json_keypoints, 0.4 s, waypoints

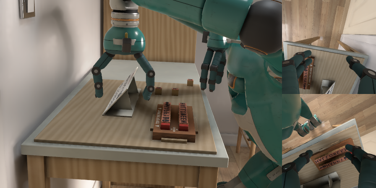R 273 156 147, 5 1 -100, 53 85 4, 85, tips 0 -52 146, 12 50 147, -12 50 147. L 527 309 159, 0 0 -100, 100 -3 0, 90, tips 0 54 146, 12 -53 147, -12 -52 147. Base. Camera 559 1097 382, -9 -96 -28, -100 8 3
{"right": {"points": [266.8, 154.2, 266.5, 245.7, 111.6, 144.6, 301.2, 200.0, 148.8], "thumb": [0.0, -51.6, 145.9], "index": [11.5, 50.0, 147.1], "middle": [-11.5, 50.1, 147.2]}, "left": {"points": [526.0, 308.8, 278.6, 581.4, 307.3, 158.9, 471.7, 310.7, 158.4], "thumb": [0.0, 54.1, 145.8], "index": [11.5, -53.0, 146.6], "middle": [-11.5, -52.4, 146.9]}, "base": [0.0, 0.0, 0.000]}

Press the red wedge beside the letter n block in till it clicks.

{"right": {"points": [232.6, 130.5, 277.2, 219.8, 77.4, 157.2, 245.4, 183.7, 157.2], "thumb": [0.0, -53.4, 145.6], "index": [11.5, 52.4, 146.8], "middle": [-11.5, 52.5, 146.9]}, "left": {"points": [526.2, 308.7, 278.5, 581.9, 307.1, 158.7, 471.6, 310.6, 158.2], "thumb": [0.0, 54.6, 145.4], "index": [11.5, -53.0, 146.3], "middle": [-11.5, -53.1, 146.8]}, "base": [0.1, 0.0, 0.000]}
